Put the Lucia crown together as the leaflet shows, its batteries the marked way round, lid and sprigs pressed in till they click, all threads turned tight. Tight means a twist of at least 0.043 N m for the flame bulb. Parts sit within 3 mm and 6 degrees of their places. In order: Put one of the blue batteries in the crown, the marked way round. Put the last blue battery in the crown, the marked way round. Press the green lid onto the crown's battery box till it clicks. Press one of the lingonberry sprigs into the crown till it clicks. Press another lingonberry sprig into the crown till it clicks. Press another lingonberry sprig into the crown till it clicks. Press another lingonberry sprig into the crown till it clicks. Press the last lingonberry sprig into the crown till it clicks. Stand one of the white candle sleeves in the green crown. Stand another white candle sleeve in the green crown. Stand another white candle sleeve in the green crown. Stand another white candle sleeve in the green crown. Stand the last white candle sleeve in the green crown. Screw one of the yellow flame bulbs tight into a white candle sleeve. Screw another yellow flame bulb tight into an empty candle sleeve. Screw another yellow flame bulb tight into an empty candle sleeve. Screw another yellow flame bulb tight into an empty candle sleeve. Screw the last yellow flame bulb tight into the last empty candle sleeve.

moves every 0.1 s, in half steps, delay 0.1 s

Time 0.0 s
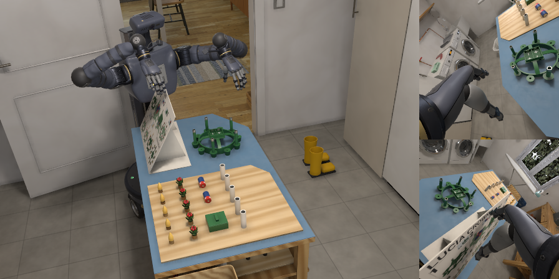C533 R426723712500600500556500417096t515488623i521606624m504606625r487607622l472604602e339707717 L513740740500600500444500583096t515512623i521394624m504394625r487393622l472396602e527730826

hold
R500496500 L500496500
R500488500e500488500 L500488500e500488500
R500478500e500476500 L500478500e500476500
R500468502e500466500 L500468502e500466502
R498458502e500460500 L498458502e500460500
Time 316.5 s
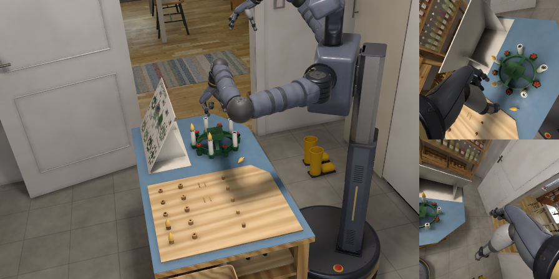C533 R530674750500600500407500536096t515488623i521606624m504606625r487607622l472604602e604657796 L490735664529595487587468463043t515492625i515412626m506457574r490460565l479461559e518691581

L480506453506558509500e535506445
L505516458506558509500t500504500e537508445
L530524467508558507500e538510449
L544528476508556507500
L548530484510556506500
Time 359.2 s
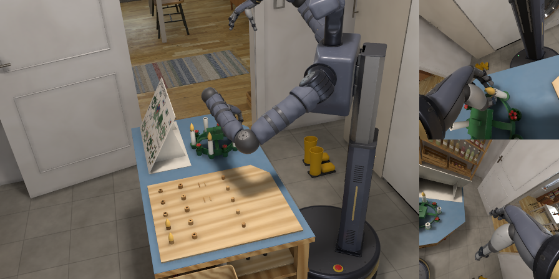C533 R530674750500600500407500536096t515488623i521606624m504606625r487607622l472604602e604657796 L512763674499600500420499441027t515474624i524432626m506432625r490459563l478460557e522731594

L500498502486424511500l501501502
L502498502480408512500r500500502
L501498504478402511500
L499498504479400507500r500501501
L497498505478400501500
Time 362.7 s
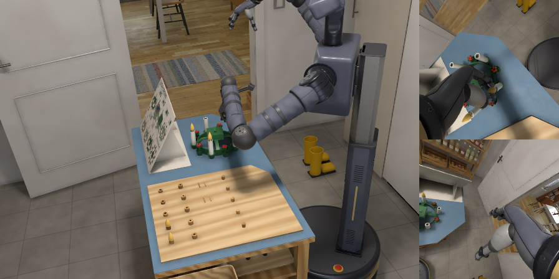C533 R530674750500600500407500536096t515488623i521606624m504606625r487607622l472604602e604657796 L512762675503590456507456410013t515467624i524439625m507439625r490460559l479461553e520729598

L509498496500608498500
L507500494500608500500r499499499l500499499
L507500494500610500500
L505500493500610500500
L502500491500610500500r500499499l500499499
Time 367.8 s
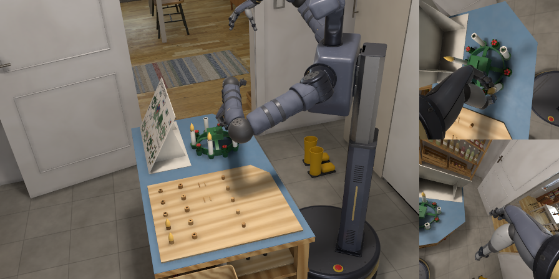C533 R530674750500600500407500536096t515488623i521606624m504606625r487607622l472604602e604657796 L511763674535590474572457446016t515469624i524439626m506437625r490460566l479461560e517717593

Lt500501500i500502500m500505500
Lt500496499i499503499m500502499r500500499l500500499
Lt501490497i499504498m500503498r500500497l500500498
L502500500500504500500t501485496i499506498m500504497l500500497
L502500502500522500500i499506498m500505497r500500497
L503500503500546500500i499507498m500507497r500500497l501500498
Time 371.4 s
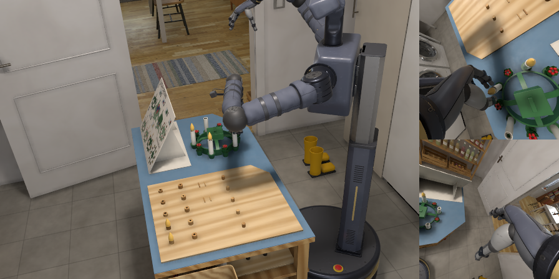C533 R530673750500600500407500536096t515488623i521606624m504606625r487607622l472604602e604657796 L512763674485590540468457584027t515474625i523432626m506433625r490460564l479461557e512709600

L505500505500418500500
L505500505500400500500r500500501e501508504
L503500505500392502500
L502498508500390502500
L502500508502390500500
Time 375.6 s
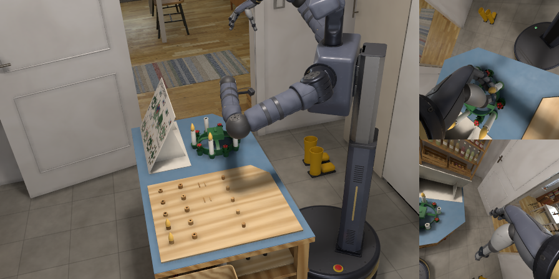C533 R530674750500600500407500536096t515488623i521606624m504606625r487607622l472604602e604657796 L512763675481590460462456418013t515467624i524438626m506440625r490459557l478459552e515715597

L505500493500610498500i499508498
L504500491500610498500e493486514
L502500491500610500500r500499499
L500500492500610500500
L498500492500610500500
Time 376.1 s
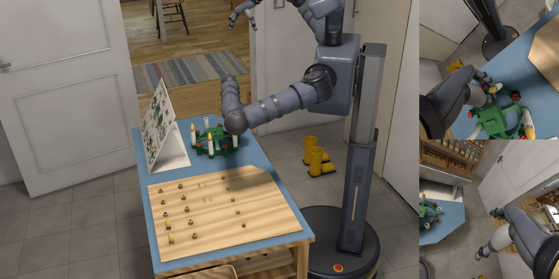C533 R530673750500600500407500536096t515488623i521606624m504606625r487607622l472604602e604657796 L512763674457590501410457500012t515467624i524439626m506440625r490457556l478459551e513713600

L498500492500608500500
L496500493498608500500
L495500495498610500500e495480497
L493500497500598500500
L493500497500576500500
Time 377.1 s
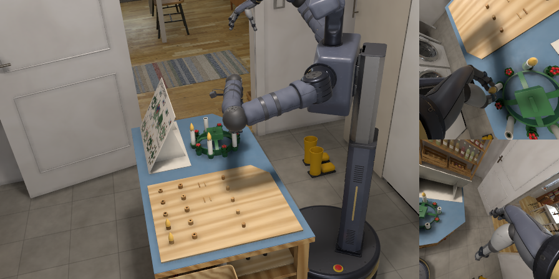C533 R530674750500600500407500536096t515488623i521606624m504606625r487607622l472604602e604657796 L512763674486590541469457585017t516469625i524436626m506439625r490457556l478459551e512708600

L500500500t500506500i500494500m500493500r500501502l500501501
Lt500504500i499496500r500503503l500501504
Li499498500r500502506l500501503
Lr500501504l501501505
Li500501499r500500503
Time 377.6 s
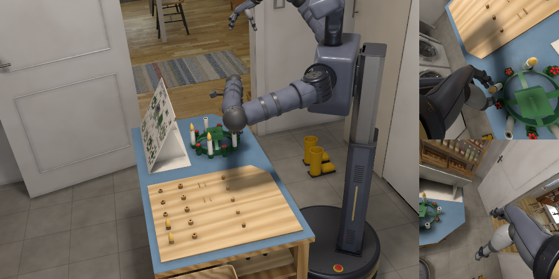C533 R530674750500600500407500536096t515488623i521606624m504606625r487607622l472604602e604657796 L512763674485590541469457585027t515474625i524432626m506432625r490460561l478460555e512708600

L502500500500486500500r500500502l500500503
L502500502500460502500r500500502l500500502
L505500503500430502500r500500502l500500502
L505500505500406500500r500500502
L503498505500396500500r500500502
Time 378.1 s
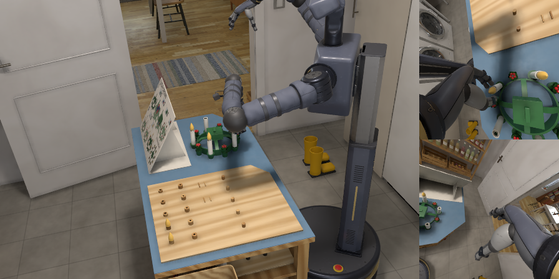C533 R530673750500600500407500536096t515488623i521606624m504606625r487607622l472604602e604657796 L512763674467590529433456560027t515474625i524432625m506432625r490460564l478460559e512711601

L503500505500392500500r500500502l501501501e502508500
L504500507500390500500
L500500508500390500500
L500500508502390500500
L497500507500390500500
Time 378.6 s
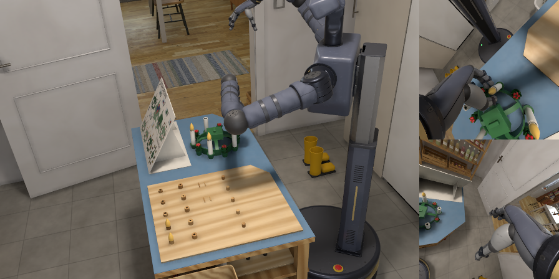C533 R530674750500600500407500536096t515488623i521606624m504606625r487607622l472604602e604657796 L512763674459590487414457474027t515474625i524432625m506432625r490460566l479461560e513714600

L495498505500390500500e505502485
L495500503500390502500
L495500503500392502500
L495500503500392500500
L494500501500390500500
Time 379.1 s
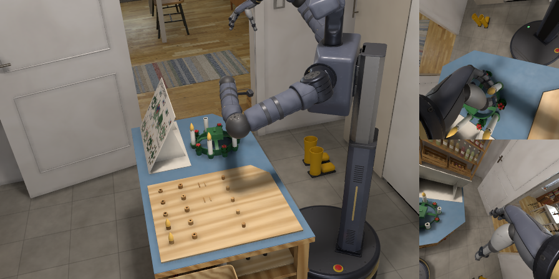C533 R530673750500600500407500536096t515488623i521606624m504606625r487607622l472604602e604657796 L512763675490590457478456413027t515474625i524432625m506432625r490460566l479461560e515715596

L494500499500390500500
L494500499500390502500
L493500497500390502500e504500489
L493500497500406500500
L495498497500432500500
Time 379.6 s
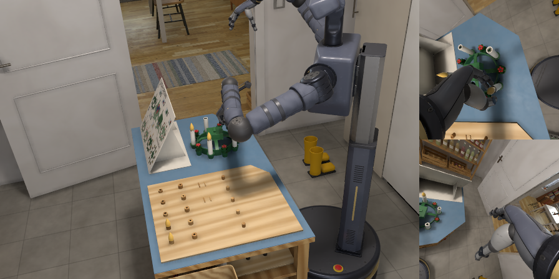C533 R530674750500600500407500536096t515488623i521606624m504606625r487607622l472604602e604657796 L511763674530590468561456434027t515474625i524432625m506432625r490460566l479461560e516716593

L500500498500460500500
L500500500500482500500
hold
hold
hold
Lt500495500i500504500m500505500
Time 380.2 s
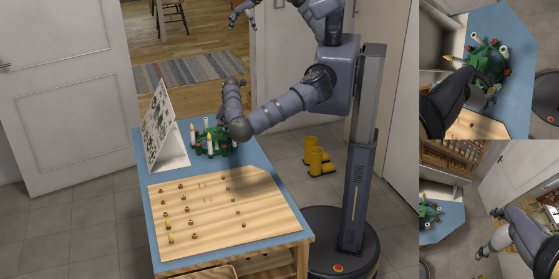C533 R530673750500600500407500536096t515488623i521606624m504606625r487607622l472604602e604657796 L511763675535590474572456446027t515474625i524432625m506432625r490460566l479461560e517717593

hold
Lt499495500i500504500m500505500
Lt499495500i500504500
Lt500495500i500504500m500500499
Lt500495500i500504500
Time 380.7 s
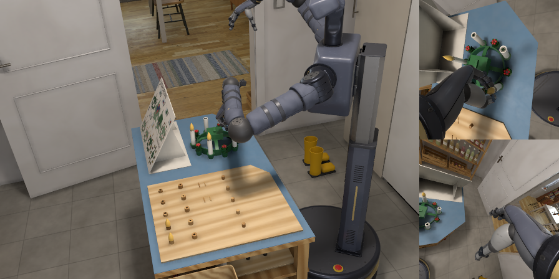C533 R530674750500600500407500536096t515488623i521606624m504606625r487607622l472604602e604657796 L511763675535590474572456446016t515468625i524438625m506436626r490460566l479461560e517717593

Lt500500499i500505500
Lt500496498i500501499m500503499
Lt501491497i499503499m500506499r500500498l500500498
Lt501489497r500500497l501500497
L502500500500512500500i499503499
L502500502500534500500t501491498r500500497l501500497
L505500503500562500500i499504499m500505498r500500497
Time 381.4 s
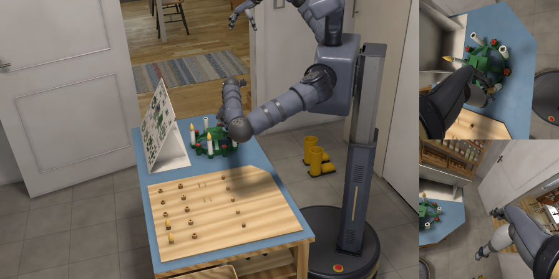C533 R530673750500600500407500536096t515488623i521606624m504606625r487607622l472604602e604657796 L511763674533590472568457441013t515466624i524439625m506437626r490460563l479461557e517717593

L507500505500590500500l500500497
L507500505500606500500r500500497
L509500502500610500500
L508500500500608500500t500489496i499504498m500505498r500499497l500499498
L508500500500608498500t500487496i499505498m500506498e491488516
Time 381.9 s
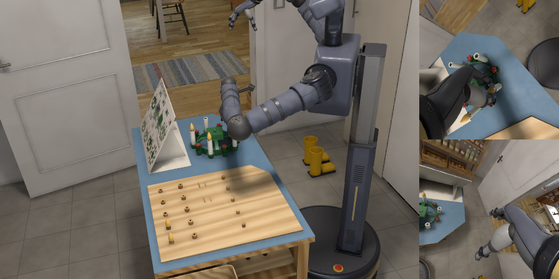C533 R530673750500600500407500536096t515488623i521606624m504606625r487607622l472604602e604657796 L512763675499590456498456410013t515466625i523440625m506437625r490460559l479461554e515716596

L508500498500610498500l500499498
L507500496500610500500r500499498l500499499
L505500495500610500500l500499499
L505500493500610500500r499499499l500499499
L504500491500610500500
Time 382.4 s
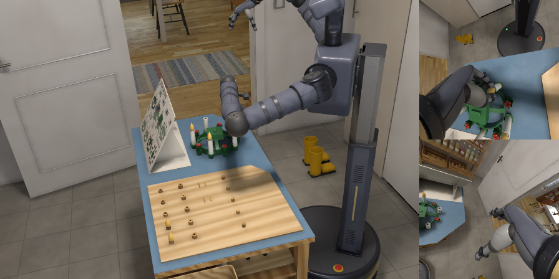C533 R530674750500600500407500536096t515488623i521606624m504606625r487607622l472604602e604657796 L512763675462590479422456456013t515466624i523440625m506437625r490459556l478459551e513714600

L502500491500610498500r499498499l500499499
L500500492500610498500e494484510
L498500492500610500500
L496500493500610500500
L496500493500610500500
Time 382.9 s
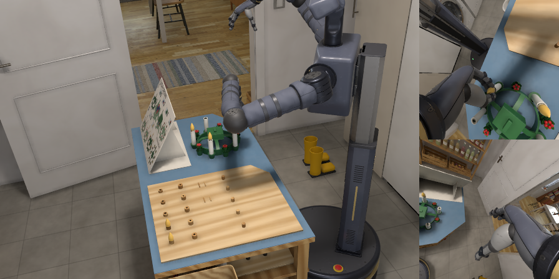C533 R530674750500600500407500536096t515488623i521606624m504606625r487607622l472604602e604657796 L512763674460590518418456536013t515466624i523440625m506437625r489457556l478458550e512711601

L495500495498596500500
L497500497498574500500
L498500498500548500500t500494498i500502499m500503499
L500500498500522500500t500501500i500501500m500501500
Lt500502500i500498500m500498500
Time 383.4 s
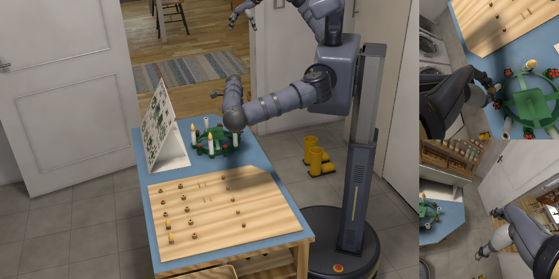C533 R530674750500600500407500536096t515488623i521606624m504606625r487607622l472604602e604657796 L512763674485590540467457584013t515466624i523440625m506437626r489457556l478458550e512709600

L500500500t500502500i500497500m500497500
Lt500503500i500495500m500495500
Lt500506500i500495500m500495500r500501502l500501501
Lt500505500m500498500r501503503l501502505
Lr500502506l500501504
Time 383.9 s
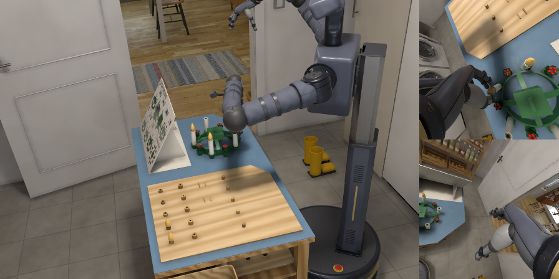C533 R530674750500600500407500536096t515488623i521606624m504606625r487607622l472604602e604657796 L512763674485590541469457585024t515472625i523434625m506432626r490458557l478459551e512709600

Lr500501504l501501506
Lr500500503
L502500500500484500500r500500502l501501504
L502500502500458500500r500500502
L503500503500430500500r500500502e499504506
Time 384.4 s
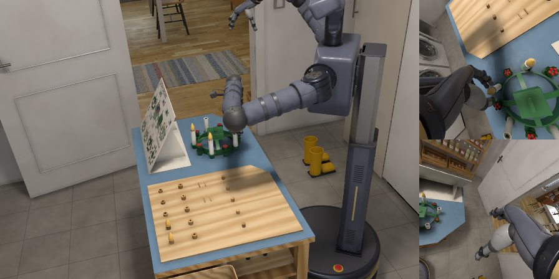C533 R530673750500600500407500536096t515488623i521606624m504606625r487607622l472604602e604657796 L512763674482590539462457582026t515474624i523433625m506432625r490460562l479461558e512709600

L505498505500408500500r500500502
L503498505500396502500r500500502
L504500507500392500500r500500502
L504500507500390500500
L501500506500390500500e504508491
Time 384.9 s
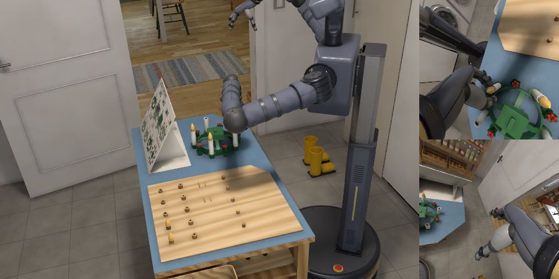C533 R530674750500600500407500536096t515488623i521606624m504606625r487607622l472604602e604657796 L512763674458590509412457520026t515474624i523433625m506432625r490460565l479461559e513713601

L499500506500390500500
L497500507500390502500
L495500507500390502500
L495500505502390500500
L495500503502390500500e506500482
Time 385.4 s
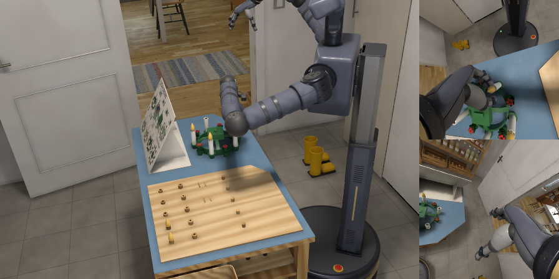C533 R530674750500600500407500536096t515488623i521606624m504606625r487607622l472604602e604657796 L512763675470590468438456435026t515474624i523433625m506432625r490460566l479461559e514715598

L494500501500392500500
L492500502500392500500
L494500501500390502500
L494500499498390502500
L493498497500390500500
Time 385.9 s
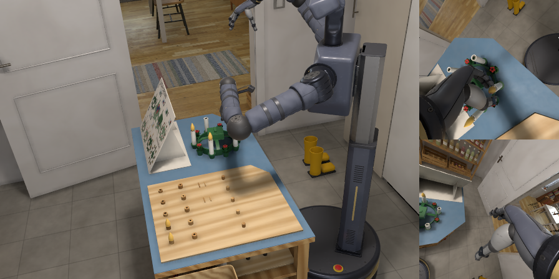C533 R530674750500600500407500536096t515488623i521606624m504606625r487607622l472604602e604657796 L512763675507590457515457411026t515474624i523433625m506432625r490460566l479461559e516716595

L493500497500404500500
L497500497500432500500e501500496
L500500498500460500500
hold
hold
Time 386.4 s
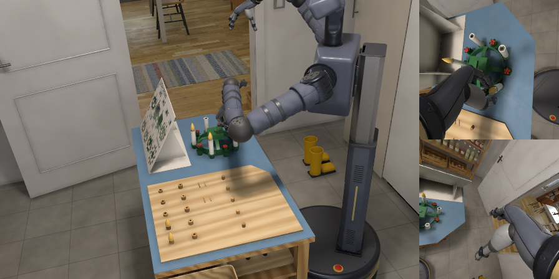C533 R530674750500600500407500536096t515488623i521606624m504606625r487607622l472604602e604657796 L511763674535590474571456445026t515474624i523433625m506432625r490460566l479461559e517717593

L500500500500500500500
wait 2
L502498500t500497499m500502499
L504498501t500492499i500502500m500504499r500500498l500500499
Lt500495500i500504500m500505500r500500501l500500501
Lr500500501
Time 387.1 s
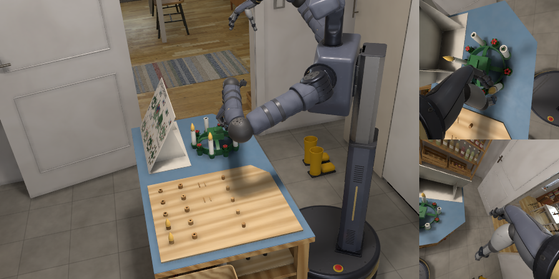C533 R530673750500600500407500536096t515488623i521606624m504606625r487607622l472604602e604657796 L512763674535590474572456446023t515471624i523433625m506434625r490460566l479461559e517717593

Lt500503500i500504500m500504500r500500501l500500501
Li500504500m500505500
Lt500502500m500505500
Lt500499500i500499500m500501500
Lt500493499i500501499m500501498r500500499l501500499
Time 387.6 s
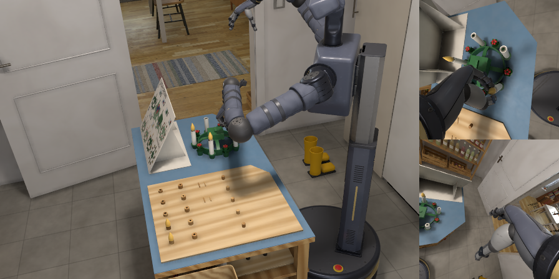C533 R530674750500600500407500536096t515488623i521606624m504606625r487607622l472604602e604657796 L512763675535590474572456446017t515471624i524439625m506440626r490460566l478461560e517717593

Lt501489497i499503498m500503497r500500497l501500497
Lt500494499i500502500m500502499
L500500500500504500500m500503499r500500497l501500497
L500500502500520500500t500495499i500502500r500500497l500500498
L503502503500542500500t501493498i499503499m500504499l500500498
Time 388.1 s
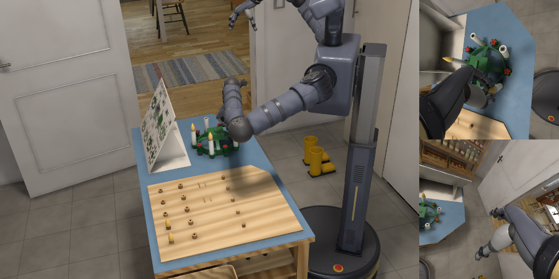C533 R530673750500600500407500536096t515488623i521606624m504606625r487607622l472604602e604657796 L512763675534590473570456444014t515469624i524439625m506440625r490460563l479461557e517717593

L505502503500568500500r500500497l500500498
L507500503500588500500t501492498i499503499m500504499r500500497l501499498
L509502502500598500500t500491498i500504499l501499498
L509502502500600500500t500490497i500505498m500505498r500499497l500499498
L508502500500600498500t500489497l500499498
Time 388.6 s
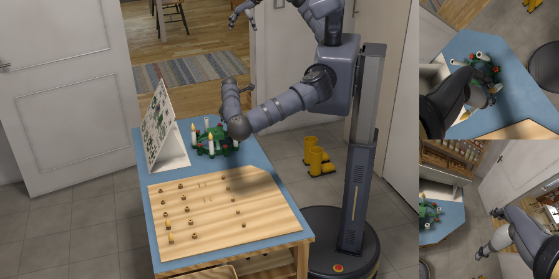C533 R530674750500600500407500536096t515488623i521606624m504606625r487607622l472604602e604657796 L512763675507590457514457411013t516468624i524439625m506440625r490460559l479460553e516716594

L507502496500600498500t500488497i499505499m500505498
L507500496500598500500r499499499l500499499e492488512
L507500494500594500500
L505502495500578500500r500499499
L503502495500558500500t499491497r500498499
